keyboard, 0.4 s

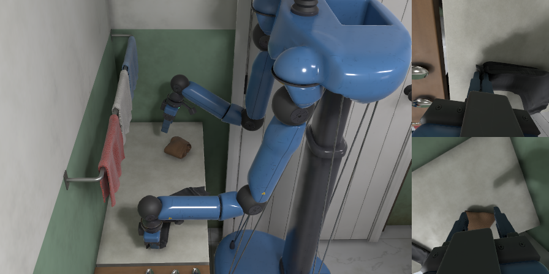R -145 1122 1516, -26 96 6, 22 0 97, 60. L -152 1217 959, 0 98 18, 1 -18 98, 8. Base. Camera 2014, 1 62 79, 100 -2 0

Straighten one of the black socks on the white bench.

L> w1 x1
